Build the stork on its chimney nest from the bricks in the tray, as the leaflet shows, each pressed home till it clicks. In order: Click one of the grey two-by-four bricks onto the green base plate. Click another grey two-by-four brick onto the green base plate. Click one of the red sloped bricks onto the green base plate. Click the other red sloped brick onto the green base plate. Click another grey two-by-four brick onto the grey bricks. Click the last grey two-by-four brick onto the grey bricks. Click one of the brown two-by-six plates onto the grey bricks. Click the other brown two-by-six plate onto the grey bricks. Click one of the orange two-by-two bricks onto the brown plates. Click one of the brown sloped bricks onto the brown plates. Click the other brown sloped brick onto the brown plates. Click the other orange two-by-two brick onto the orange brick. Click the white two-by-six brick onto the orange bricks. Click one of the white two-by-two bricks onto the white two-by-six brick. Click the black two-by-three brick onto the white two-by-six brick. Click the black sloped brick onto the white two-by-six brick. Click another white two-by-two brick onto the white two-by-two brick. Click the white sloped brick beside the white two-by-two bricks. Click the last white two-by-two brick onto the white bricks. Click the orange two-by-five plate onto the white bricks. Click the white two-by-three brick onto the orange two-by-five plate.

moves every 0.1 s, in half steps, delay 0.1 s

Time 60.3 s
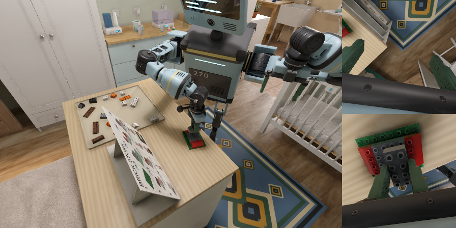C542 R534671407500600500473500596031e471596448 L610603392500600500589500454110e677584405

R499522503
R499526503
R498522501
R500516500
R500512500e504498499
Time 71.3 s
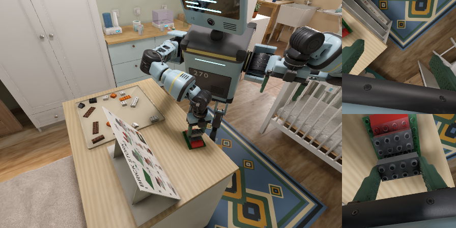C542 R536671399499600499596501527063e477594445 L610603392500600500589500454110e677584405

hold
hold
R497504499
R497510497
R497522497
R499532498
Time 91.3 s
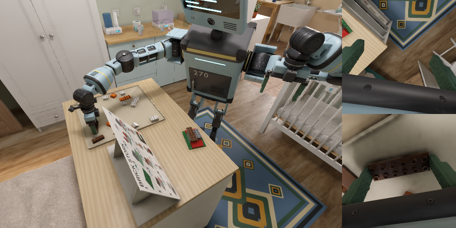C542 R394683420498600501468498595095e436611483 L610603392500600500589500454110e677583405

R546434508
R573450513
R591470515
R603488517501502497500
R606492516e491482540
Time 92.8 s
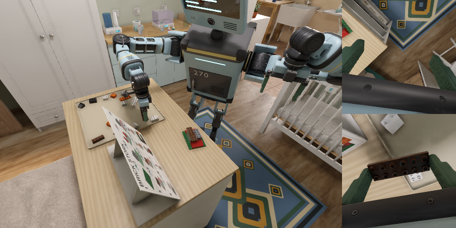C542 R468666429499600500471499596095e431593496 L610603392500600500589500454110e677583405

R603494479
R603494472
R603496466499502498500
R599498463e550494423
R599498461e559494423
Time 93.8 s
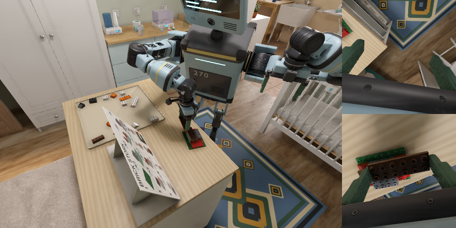C542 R523664411499600500473500596095e459591456 L610603392500600500589500454110e677584405

R580506464
R557516475
R531520486
R511514494
R501510497
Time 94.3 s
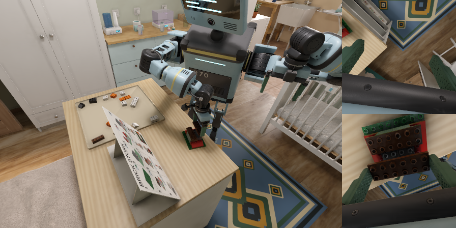C542 R539667404499600500473500596095e476593446 L610603392500600500589500454110e677584405

hold
R500502500
hold
hold
R498504501501502502500
R499512503503502503500
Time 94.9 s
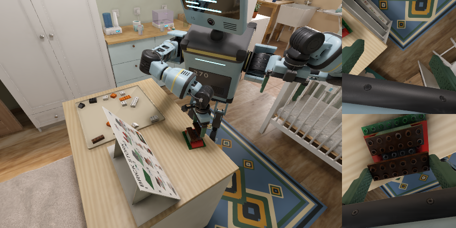C542 R539668404500600499473500596095e476594446 L610603392500600500589500454110e677584405

R499524503
R500530500
R497524499
R497514499
R497510499
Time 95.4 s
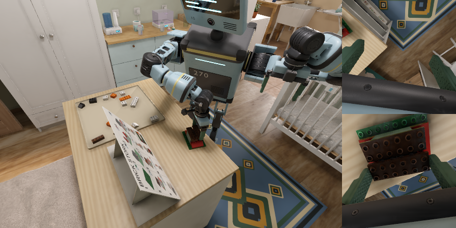C542 R539674404498600501474499597095e477598445 L610603392500600500589500454110e677584405

R500510500
R500514500e504500499
R500520500
R500528500
R500532500
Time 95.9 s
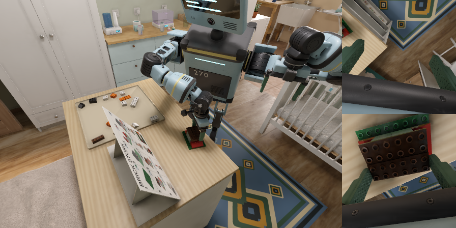C542 R539676404498600500474499596095e477598445 L610603392500600500589500454110e677583405

R498530501
R498528501
R500516500
R500506500
R500504500
hold
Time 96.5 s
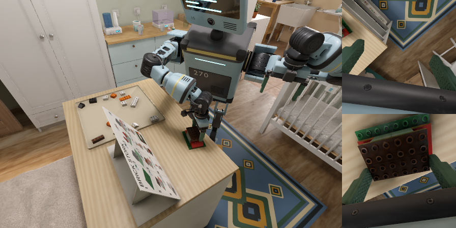C542 R539676404498600500474499597095e477598445 L610604392500600500589500454110e677584405

hold
hold
R500500500500500500500
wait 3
R500500500500500500515
hold
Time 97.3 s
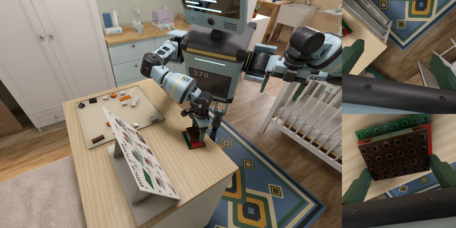C542 R539676404498600500474499596096e477598445 L610603392500600500589500454110e677584405

hold
hold
R500498500
R500478500
R497454503500502500500
R469452514500506500500
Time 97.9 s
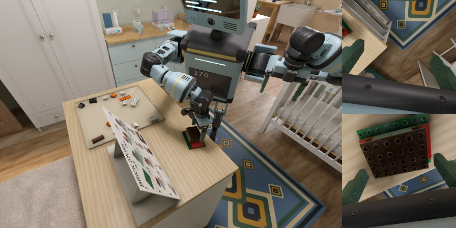C542 R539672404498600500474499597110e477597445 L610603392500600500589500454110e677584405

R435466526500512500500
R410484534502516499500e424480548
R401496539502516499500e422484555
R401502539500514500500e422492561
R403504538500514500500e426496566
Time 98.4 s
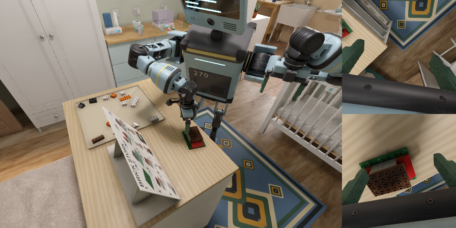C542 R518666412499600501486499599110e461591455 L609603392500600500589500454110e677584405

R400504540500516500500e430500571
R399504538500516500500e437500573
R401504537501514502500e443500575
R403504536501514502500e448502577
R401504537502516499500e454506577
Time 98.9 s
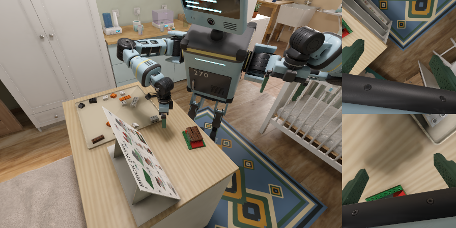C542 R491667421499600500500500600110e442591474 L610603392500600500589500454110e677584405

R398504536502516499500e460506577
R397504532500514500500e465510577
R397502528498514501500e472510573
R397506526501516502500e478506566
R397504521501516502500
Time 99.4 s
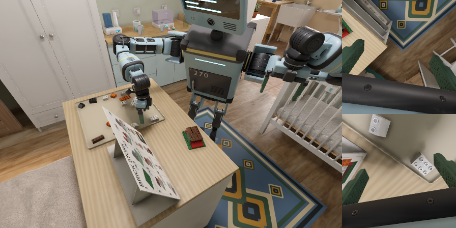C542 R463668430500600500514500599110e431593495 L610604392500600500589500454110e677584405

R397504515500516500500
R395508511500516500500
R396504501500514500500
R395504492500514500500e499506503
R397506487500516500500e502502489
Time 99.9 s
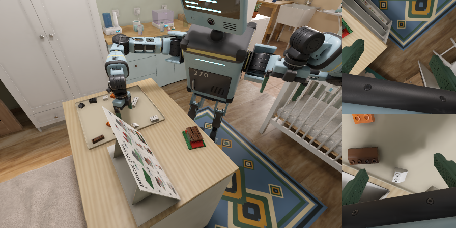C542 R435669431500600501528499596110e428596506 L610603392500600500589500454110e677584405

R400506484498516501500
R420516487499512503500
R447528490501510502500
R474522493
hold
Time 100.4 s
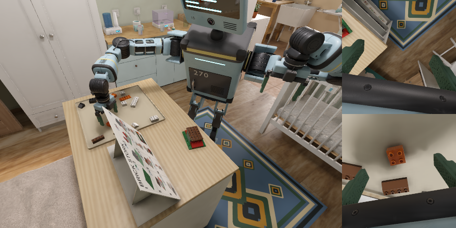C542 R414674428500600501539499592110e429599502 L610603392500600500589500454110e677583405

hold
hold
R500504500500502500460
R500508500500502500460
R500510500500500500460
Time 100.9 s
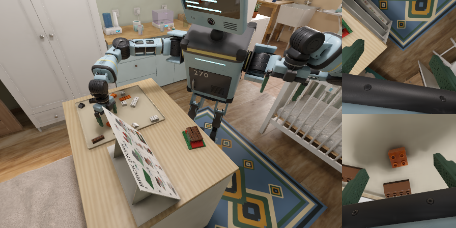C542 R414675428500600501540499592102e429600501 L610603392500600500589500454110e677583405

R500512500500500500460
R500528500500500500466
R499542498
R499538498
R500526500
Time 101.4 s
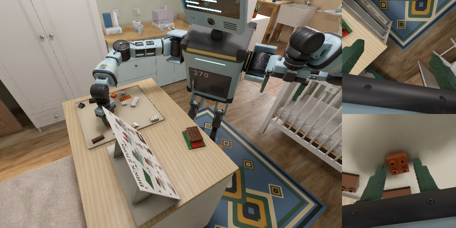C542 R414682427500600501540499592046e429603500 L610603392500600500589500454110e677583405

R500512500
hold
hold
R500500500
R500500500500500500460
R500500500500500500460
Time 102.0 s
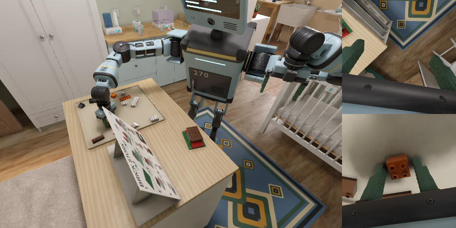C542 R414684427500600501540499592046e429604499 L610603392500600500589500454110e677583405

R500500500500500500461
hold
R500496500
R500472500e500480504
R504446500
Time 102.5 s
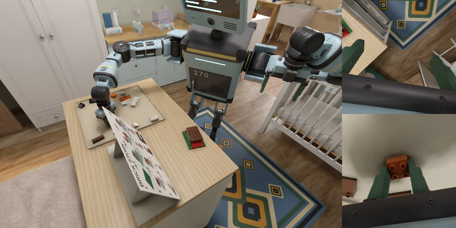C542 R414683427500600501540499592031e429604499 L610603392500600500589500454110e677583405

R527432498500494500500
R552436496500486500500
R578454492500484500500
R596476490500484500500e502482495
R602488487502484499500e505482490
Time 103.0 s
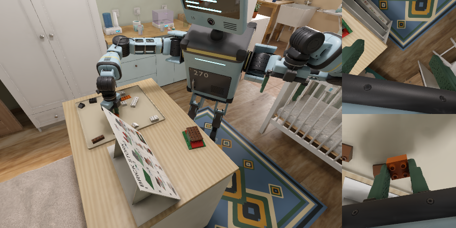C542 R427668426499600500531500595031e429597502 L610603392500600500589500454110e677584405

R602488487501484497500e507486478
R603488489499484498500e508486476
R602486487499484498500
R604488487500484500500
R603490483500484500500
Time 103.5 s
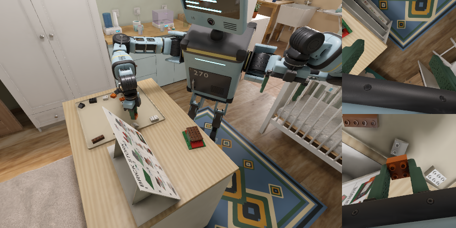C542 R455665424499600500516500599031e431593497 L610603392500600500589500454110e677584405

R604490480500484500500e523484447
R601492479501484497500
R600490477499484498500
R602494477499484498500
R600492471500484500500e544488430
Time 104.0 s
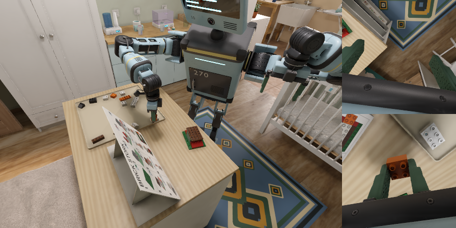C542 R483663419500600500501500600031e438590482 L610603392500600500589500454110e677583405

R600494469500484500500e552490427
R599496467500484500500e555496430
R599494467499484498500e560498433
R601498467499484498500e563500436
R598498465499484498500e569502438
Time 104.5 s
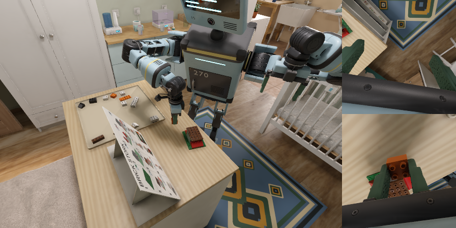C542 R510661411500600500486500599031e452588463 L610603392500600500589500454110e677583405

R596496464500484500500e571504444
R591498468500486500500e571504450
R572510475500490500500
R547518482497494499500
R522516492497496499500
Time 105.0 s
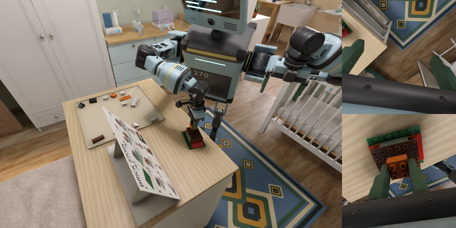C542 R533662404500600500474499597031e471590449 L610603392500600500589500454110e677584405

R506512498
R500508500
hold
R500502500
hold
hold
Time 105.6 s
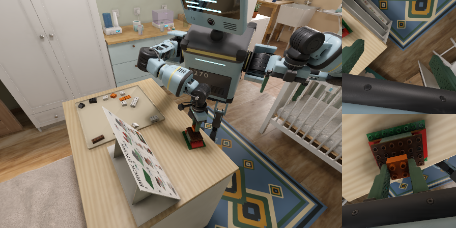C542 R535665403500600499473501596031e473592447 L610603392500600500589500454110e677584405

hold
R498510501503500501500
R496522500
R496526501
R498522501
R500516500
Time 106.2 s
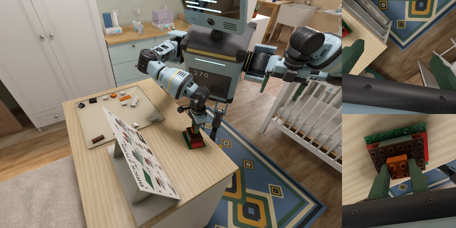C542 R534669403500600501473499596031e474594447 L610603392500600500589500454110e677584405

R502512499
R500510500
R500510500
R500512500
R500518500
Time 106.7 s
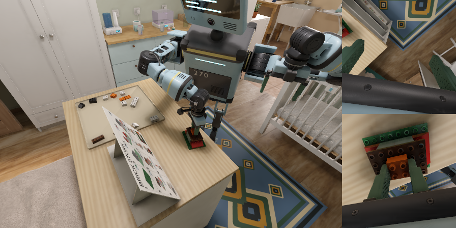C542 R534672403500600500473500596031e474596447 L610603392500600500589500454110e677584405

R500522500
R500526500e507508495
R500528500e507508495
R500526500
R500520500
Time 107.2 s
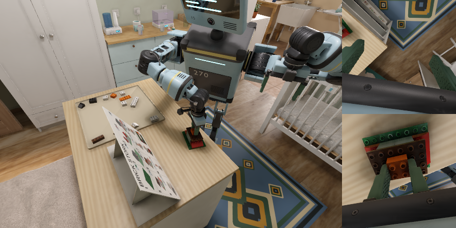C542 R534672403500600500473500596031e474596447 L610603392500600500589500454110e677584405

R500514500
R500512500
hold
hold
R500502500
R500496500
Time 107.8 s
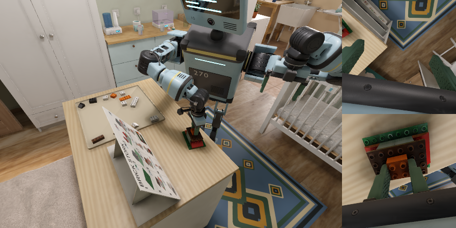C542 R534672403500600500473500596031e474596447 L610603392500600500589500454110e677584405

R500494500
hold
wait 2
R500500500
hold
hold
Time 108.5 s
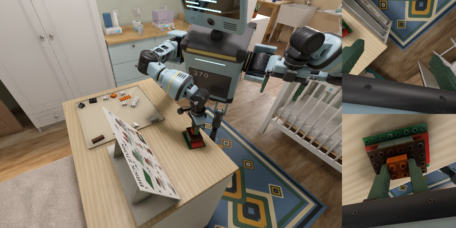C542 R534671403500600501473499596031e474595447 L610603392500600500589500454110e677584405

R502500499
hold
R502506499
R500510500
R500514500
R500516500
R500520500
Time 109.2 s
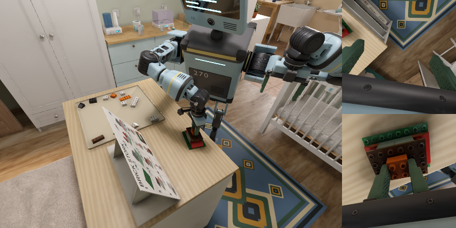C542 R535672403500600500473499596031e474596447 L610603392500600500589500454110e677584405

R500522500
hold
hold
R500512500
R500504500
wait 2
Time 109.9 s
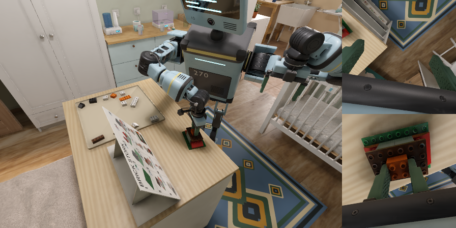C542 R535673403499600500473500596031e474597446 L610603392500600500589500454110e677584405

hold
hold
R501502502502500499540
R501502502502500499540
R501502502500500500540
R500502500500500500534
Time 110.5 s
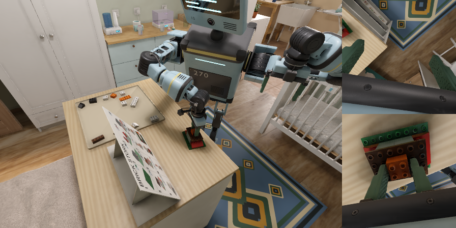C542 R535673403500600501473499596044e474597446 L610603392500600500589500454110e677584405

hold
hold
R500494500
R500468500500502500500e501478502
R496442506500504500500e493460509
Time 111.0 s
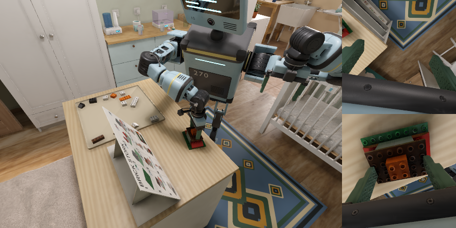C542 R535673403500600501473499596078e474597446 L610603392500600500589500454110e677584405

R477434530500506500500e467456525
R455442555500510500500e441456543
R438458574500514500500e426464558
R433470583500514500500e421470568
R430476586502514499500e423478574
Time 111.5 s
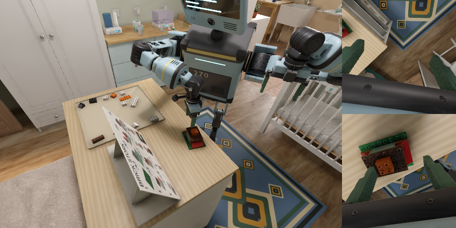C542 R526658413500600500481500598078e463586455 L610603392500600500589500454110e677584405

R430478586502514499500e427480579
R430478586503514501500
R430474586501514502500
R430478586500512500500
R427478585502512499500e444496613
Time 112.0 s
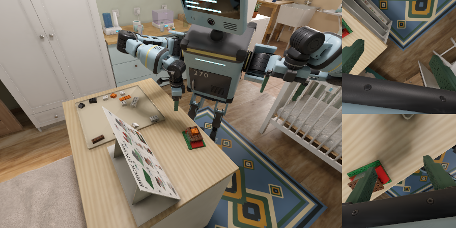C542 R507651436500600500494500600078e443581477 L610603392500600500589500454110e677584405

R422480583503514501500
R421482579503514501500
R413486571502514499500
R405492559500514500500
R396502541501514502500e489536613
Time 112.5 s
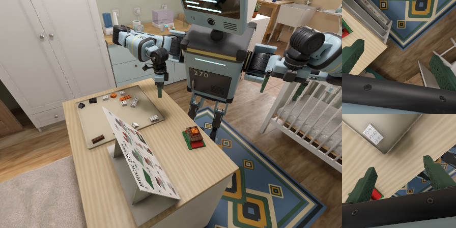C542 R485646457500600500506500600078e429584511 L610603392500600500589500454110e677584405

R391510517503514501500
R396522485503514501500
R403534457501514502500
R415540433501514502500
R427542420501514502500e499498441
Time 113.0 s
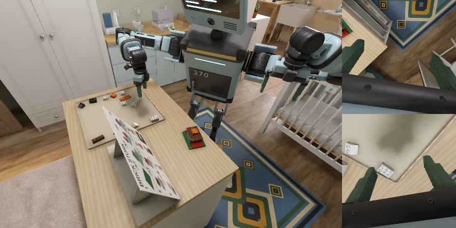C542 R459649457500600500519500598078e427593528 L610603392500600500589500454110e677584405

R436544415501512502500e499492430
R441546411498512501500
R442546408498514501500
R443546410499514503500
R446546411499514503500
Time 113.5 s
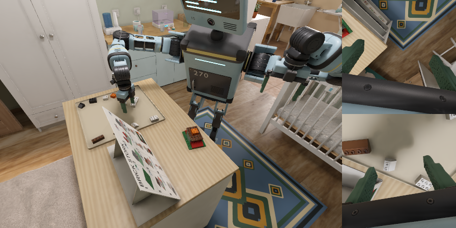C542 R442661434500600501531499595078e428593509 L610603392500600500589500454110e677584405

R449546415498514501500e520516416
R460546434498510501500
R471544457499508503500
R486530480
R495512493
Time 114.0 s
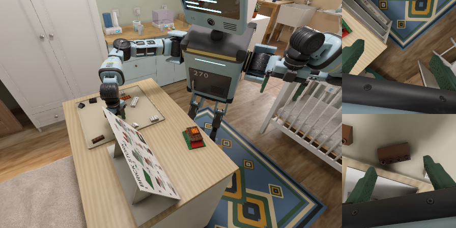C542 R431673415500600501541499591078e433598490 L610603392500600500589500454110e677584405

hold
hold
hold
R497516499500502500500
R497530499
